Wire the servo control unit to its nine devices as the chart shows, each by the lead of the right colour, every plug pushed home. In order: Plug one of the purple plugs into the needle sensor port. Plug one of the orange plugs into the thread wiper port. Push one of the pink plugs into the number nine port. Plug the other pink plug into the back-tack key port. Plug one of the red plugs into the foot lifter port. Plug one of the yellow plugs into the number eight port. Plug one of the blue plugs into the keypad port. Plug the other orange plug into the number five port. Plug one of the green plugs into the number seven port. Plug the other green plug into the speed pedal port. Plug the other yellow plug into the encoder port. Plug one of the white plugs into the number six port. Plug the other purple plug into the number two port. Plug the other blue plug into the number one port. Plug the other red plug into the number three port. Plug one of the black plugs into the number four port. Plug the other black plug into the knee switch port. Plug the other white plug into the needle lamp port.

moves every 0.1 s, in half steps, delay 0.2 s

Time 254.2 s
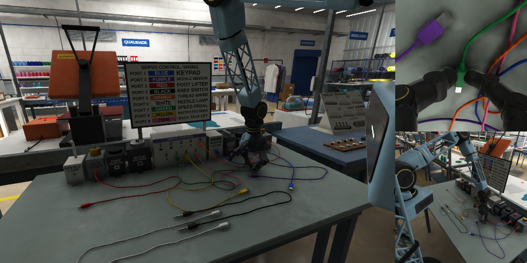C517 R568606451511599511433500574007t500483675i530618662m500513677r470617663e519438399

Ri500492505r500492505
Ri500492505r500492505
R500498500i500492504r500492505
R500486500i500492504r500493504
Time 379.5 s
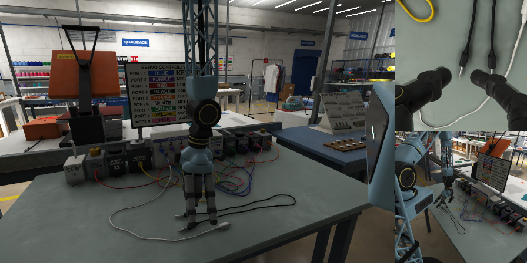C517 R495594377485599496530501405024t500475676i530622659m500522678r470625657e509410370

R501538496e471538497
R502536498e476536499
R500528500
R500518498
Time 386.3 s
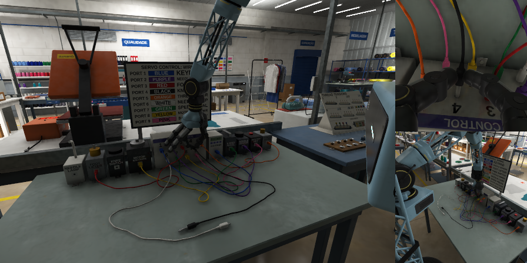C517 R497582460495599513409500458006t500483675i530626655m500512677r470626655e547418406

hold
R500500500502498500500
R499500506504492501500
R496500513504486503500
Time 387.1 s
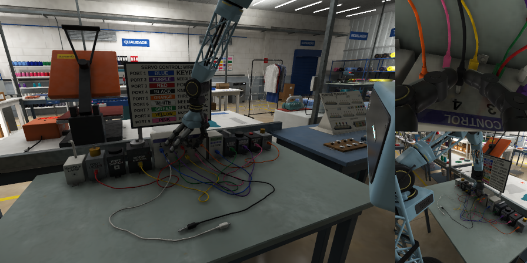C517 R497583462493599515413501451006t500483675i530626655m500512677r470626655e548418406

R491498525
R489498528
R489500526
hold
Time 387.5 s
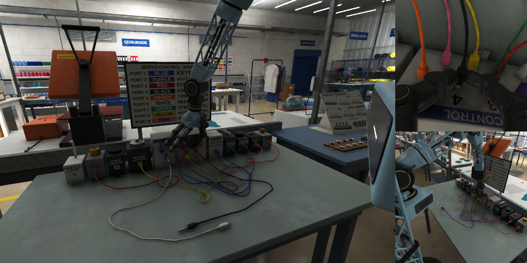C517 R495583465492599515413501451005t500484675i530626655m500512677r470626655e548420407

hold
hold
R500496502t500520491m500470484
R503490492t500507498m500489496
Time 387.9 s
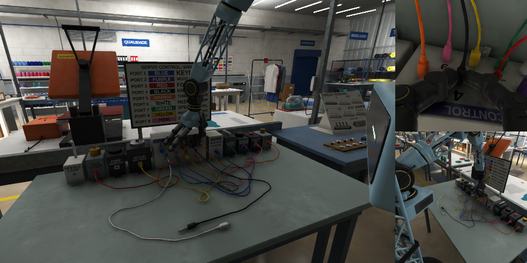C517 R495583466492599515413501451005t500484675i530626655m500513677r470626655e548421408

R507476479500498500500t500499500m500499500
R516464464500494500500m500501500
R523462445500484500500t500494501m500506501
R525468428500472500500t500492501i500499501m500510501r500499501
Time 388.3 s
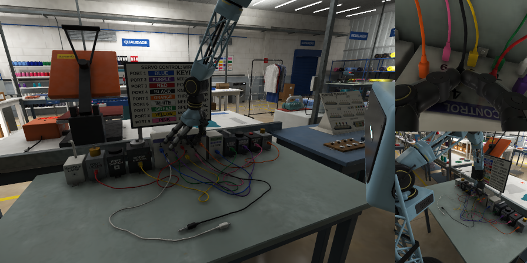C517 R496579463492598516414501449002t500485674i530626655m500510676r470626655e549415405

R525480406500458498500t500492501m500510501
R521492391500448498500
R512504382498442498500r500499501
R504512385498438498500
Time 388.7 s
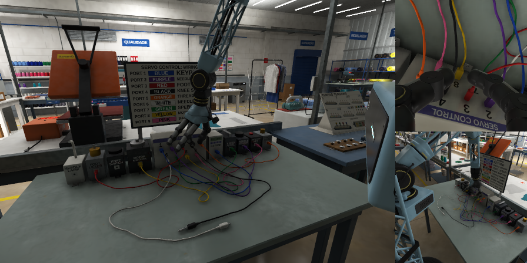C517 R501574447489598514427501431018t500478675i530625656m500520678r470626656e553407401

R499516389498436498500
R495516392498436500500
R493516392498436500500
R495516394500436498500
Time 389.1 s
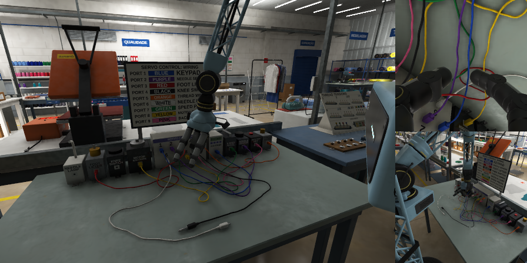C517 R501577421484599506470501405023t500476676i530625656m500522678r470625657e553401397

R495516392500436498500
R495516390500438498500
R495516396498442498500
R494516402498448498500
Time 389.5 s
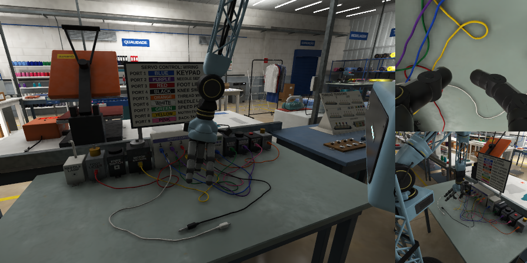C517 R500579401483599500511502401023t500476676i530625656m500522678r470625657e548401394

R495518412498456498500
R494520422500464500500
R496522432500472500500e414508438
R496528436500474500500e419516444
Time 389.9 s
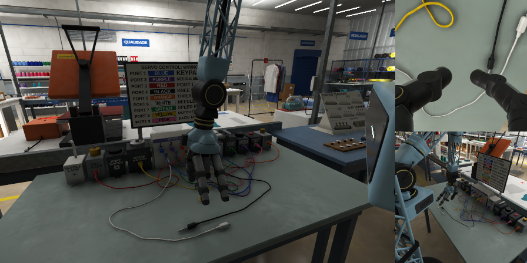C517 R499583381485599494545501411023t500476676i530625656m500522678r470625657e536401386

R499536446500480498500
R499540458500488498500
R498538470500494500500
R500528482
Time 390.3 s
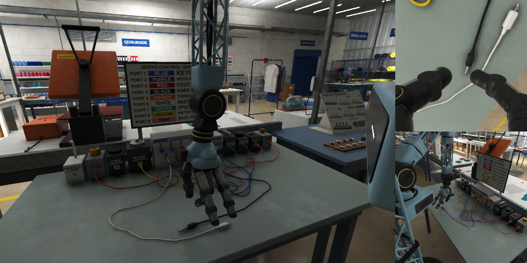C517 R499590369487599491559501420023t500476676i530625656m500522678r470625657e515406372

hold
R502502500
hold
hold
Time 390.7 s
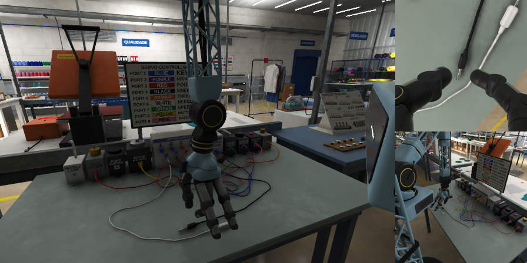C517 R499594366487599491560501420023t500476676i530625656m500522678r470625657e509409368

R500510498500502500500
R499520494500504500500
R499532492500506498500
R499536492500508498500
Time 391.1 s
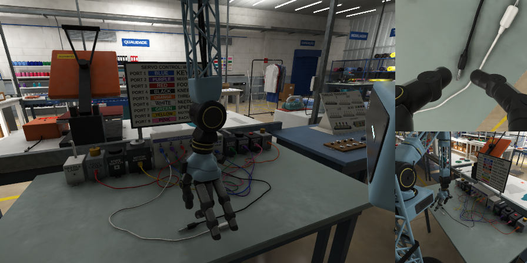C517 R499596366487599491559501419023t500476676i530625656m500522678r470625657e506411367

R499538494
R500534496
R500526498
R502518500
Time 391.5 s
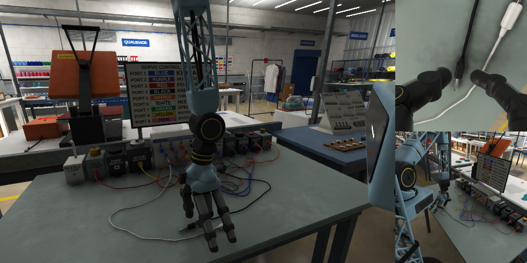C517 R499603365487599491556500417023t500476676i530625656m500522678r470625657e501417365

R500510502
R500504500
hold
Rt500499501
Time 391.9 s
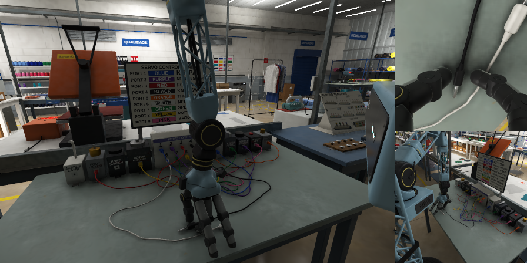C517 R499606365487599492556500417023t500476675i530625656m500522678r470625657e498422364

R500502500t500500501m500499501
Rt500504500m500496500
R500500500m500495500
Rt500505500m500495500
Rt500505500m500495500
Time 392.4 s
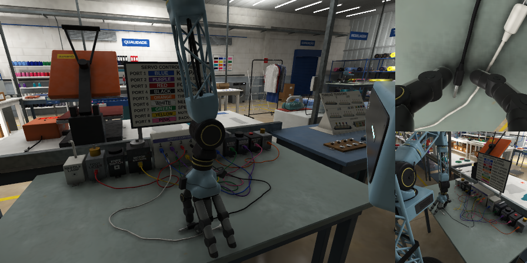C517 R499606365487599492556500417020t500477676i530625656m500521678r470625657e498421364

Rt500504500m500495500
Rt500505500m500495500
Rt500504498i500499501m500493497r500499501
Rt500514494i500494505m500478490r500494505
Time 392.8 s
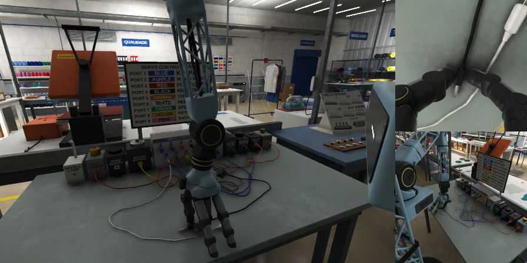C517 R499605365487599492556500417011t500482676i530625656m500515679r470625657e498421364

Rt500523488i500493506m500465479r500493506
Rt500526486i500492506m500462476r500493506
Rt500527486i500492506m500462477r500492506
Rt500526487i500492506m500463478r500492506
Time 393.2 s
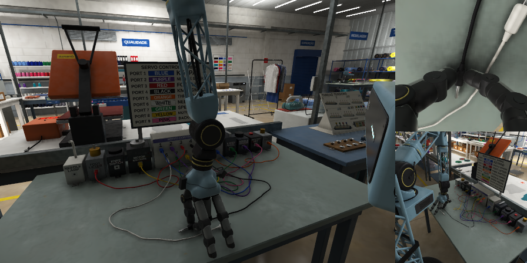C517 R499606365487599492556500417006t500483675i530620661m500513677r470619661e498422364

Ri500492505r500492506
Ri500492505r500492505
Ri500492505r500492505
R500498500i500492505r500494504
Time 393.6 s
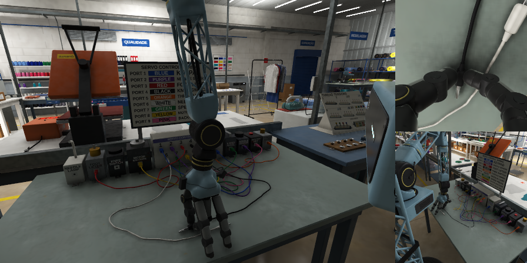C517 R499606365487599492556500417006t500484675i530610668m500512677r470611668e498422364

R500484500i500492505r500493504
R498468502i500491504r500495502
R489448509500506500500i500493503r500498501
R478436517498514500500r500498501
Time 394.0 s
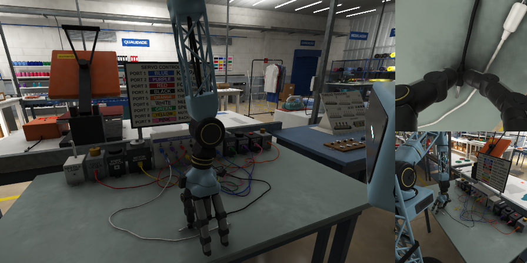C517 R499602365487599492556500417006t500484675i530599674m500512677r470600674e500418364

R454434534498526500500r500496502
R435442548500538500500r500497501
R419460558500548500500
R411478561498554500500r500498501
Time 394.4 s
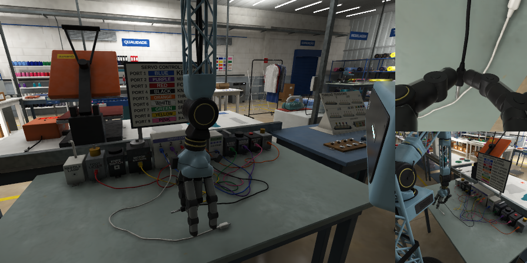C517 R490590371486599494541500409006t500484675i530595676m500512677r470597676e514406372

R409492564498556500500
R411498563498558502500
R413500559500558502500
R416502557500558502500
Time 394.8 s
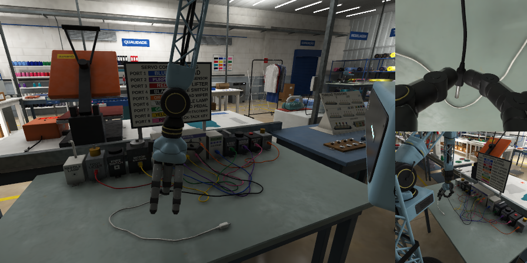C517 R474587382485599498507499400006t500484675i530595676m500512677r470596676e519407378

R417502559500556500500
R417502559500556500500e452528474
R415500559502558502500e447530466
R412500555502558502500e448536468
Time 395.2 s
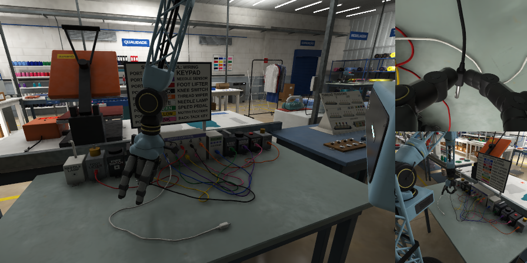C517 R456588395486599504466499406006t500484675i530595676m500512677r470595676e514413379

R411504561502556500500
R409506566502554500500
R407514564502552502500
R411522561502546502500
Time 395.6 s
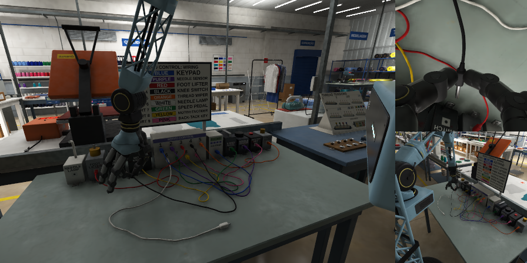C517 R435588409490599510427500432006t500484675i530595676m500512677r470595676e502424373

R424532556502536502500
R438536552502526502500
R459528543
R476518535
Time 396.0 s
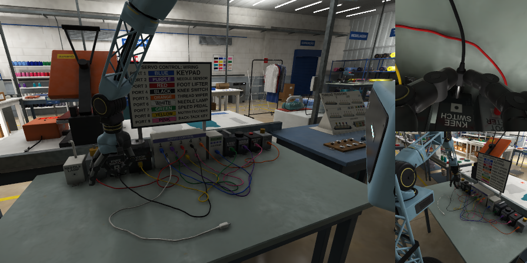C517 R419594421493599513411500455006t500484675i530595676m500512677r470595676e493441372

R491508521
hold
R500500500500500500500
hold
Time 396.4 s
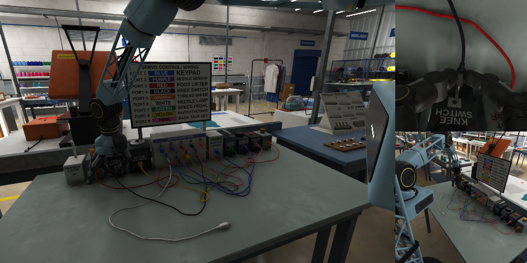C517 R416597426493599514410500456006t500484675i530595676m500512677r470595676e492447373

R500500500
Ri500508496m500463479r500508496
Ri500516491r500516491
Ri500516491r500516491
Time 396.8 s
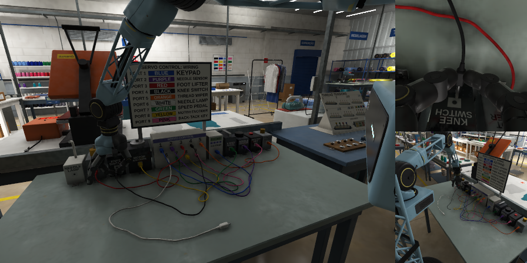C517 R416597426493599514410500456006t500484675i530596675m500512677r470597676e492448373

Ri500516490r500516490
Ri500514490r500514489
Ri500512491r500511491
Ri500509492r500510492
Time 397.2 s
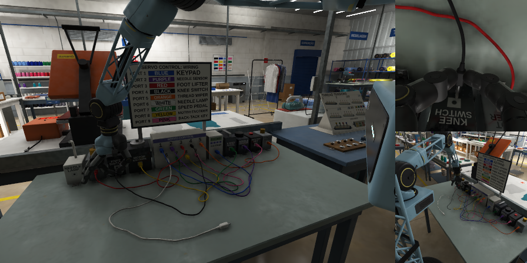C517 R416597426493599514410500456006t500484675i530617663m500512677r470617664e492448373

Ri500506495
hold
hold
R500498504
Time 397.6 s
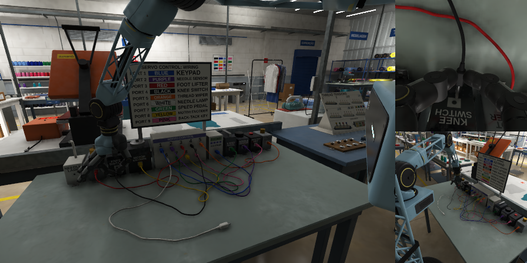C517 R416597426493599514410500456006t500484675i530627655m500512677r470626656e492448373

R499498508500502500500
R499496512
R498498514
R496498515
R496500515
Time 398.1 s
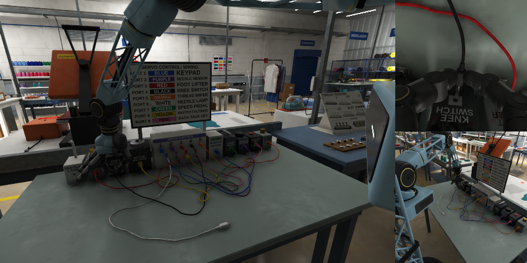C517 R416596427493599514410500456006t500484675i530627655m500512677r470625656e492448374

R495498511
hold
hold
hold
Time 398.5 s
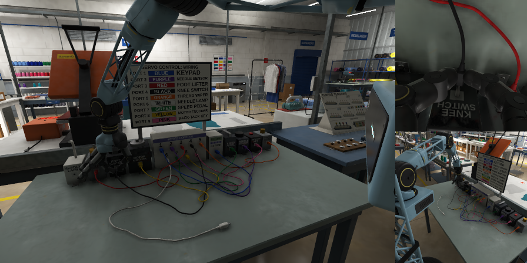C517 R415596430493599513410500456006t500484675i530627655m500512677r470625656e493450375

R500500504502496500500
R497500510504492500500
R496500515504490501500
R494500519502492502500
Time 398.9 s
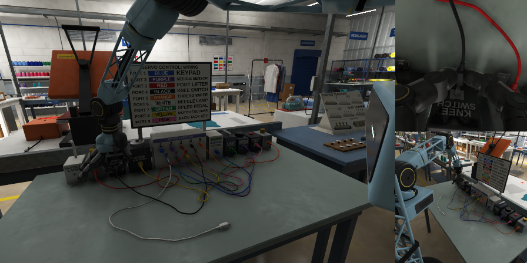C517 R415596431493599514411500455006t500484675i530627655m500512677r470625656e493450375

R493498521502494502500
R491498523
R491500521
R491498525
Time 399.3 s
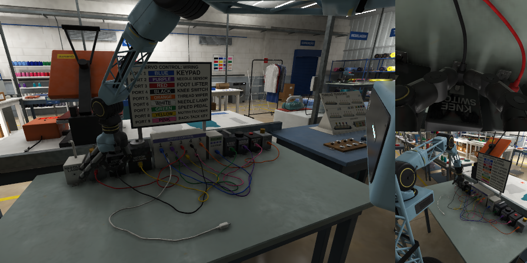C517 R414597433492599515413501450006t500484675i530627655m500513677r470625656e493452377

R491498525
hold
R495498511
hold
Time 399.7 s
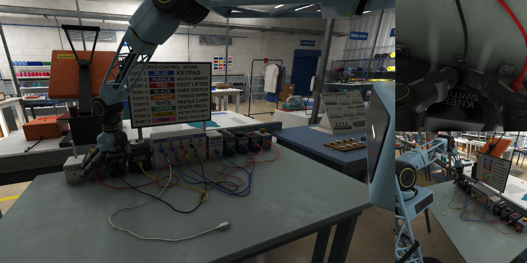C517 R413597436492599515413501450006t500484675i530627655m500513677r470625656e494454378

hold
R500494500t500513494m500480491
R505486489t500499500m500499500r500501500
R509472475500502500500m500500499
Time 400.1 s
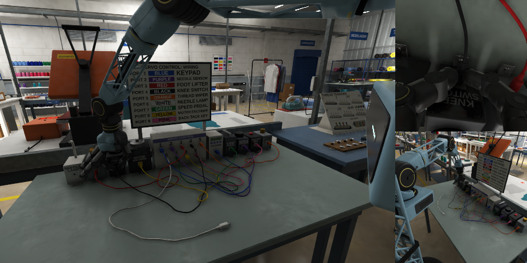C517 R413597436492599515413500450006t500484675i530627655m500513677r470625656e494454378

R517460458500506500500m500503501
R522452437500514500500t500495501m500506501
R533454421500522500500t500492501i500499501m500509501r500499501
R558464412498532500500t500492501m500509501
